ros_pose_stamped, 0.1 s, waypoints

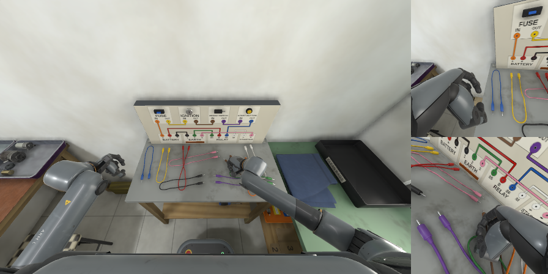R 492 -145 -1, -7 10 -99, 97 25 -4, 0, tips 17 38 108, 24 51 110, 6 44 75, -13 40 67. L 414 355 162, 13 -36 -92, -81 -57 11, 10, tips 17 -28 108, 26 -65 109, 6 -44 75, -13 -40 66. Base. Head 0 49. Camera 127 1 698, 66 0 -75, 0 -100 0
right_pose: {position: {x: 0.4924, y: -0.1447, z: -0.0009}, orientation: {x: -0.612, y: -0.788, z: -0.018, w: 0.057}}
right_gripper: {position: 0.0000}
right_thumb: {thumb_x: 0.0173, thumb_y: 0.0378, thumb_z: 0.1082}
right_index: {index_x: 0.0243, index_y: 0.0509, index_z: 0.1095}
right_middle: {middle_x: 0.0056, middle_y: 0.0439, middle_z: 0.0748}
right_ring: {ring_x: -0.0131, ring_y: 0.0404, ring_z: 0.0669}
left_pose: {position: {x: 0.4140, y: 0.3545, z: 0.1615}, orientation: {x: 0.875, y: -0.442, z: 0.142, w: 0.134}}
left_gripper: {position: 0.0102}
left_thumb: {thumb_x: 0.0170, thumb_y: -0.0277, thumb_z: 0.1077}
left_index: {index_x: 0.0256, index_y: -0.0652, index_z: 0.1090}
left_middle: {middle_x: 0.0056, middle_y: -0.0438, middle_z: 0.0750}
left_ring: {ring_x: -0.0131, ring_y: -0.0403, ring_z: 0.0663}
base: {forward: 0.0000, left: 0.0000, turn_left: 0.000}
head: {pan: 0.002, tilt: 0.850}

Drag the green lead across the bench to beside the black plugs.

right_pose: {position: {x: 0.4922, y: -0.1456, z: -0.0045}, orientation: {x: -0.618, y: -0.784, z: -0.018, w: 0.058}}
right_thumb: {thumb_x: 0.0183, thumb_y: 0.0419, thumb_z: 0.1062}
right_index: {index_x: 0.0243, index_y: 0.0466, index_z: 0.1080}
right_middle: {middle_x: 0.0056, middle_y: 0.0439, middle_z: 0.0728}
right_ring: {ring_x: -0.0131, ring_y: 0.0404, ring_z: 0.0649}
left_pose: {position: {x: 0.4142, y: 0.3547, z: 0.1618}, orientation: {x: 0.874, y: -0.446, z: 0.140, w: 0.132}}
left_gripper: {position: 0.0100}
left_thumb: {thumb_x: 0.0172, thumb_y: -0.0278, thumb_z: 0.1075}
left_index: {index_x: 0.0255, index_y: -0.0649, index_z: 0.1092}
left_middle: {middle_x: 0.0056, middle_y: -0.0438, middle_z: 0.0746}
left_ring: {ring_x: -0.0131, ring_y: -0.0395, ring_z: 0.0668}
base: {forward: 0.0000, left: 0.0000, turn_left: 0.001}
head: {pan: 0.004, tilt: 0.851}
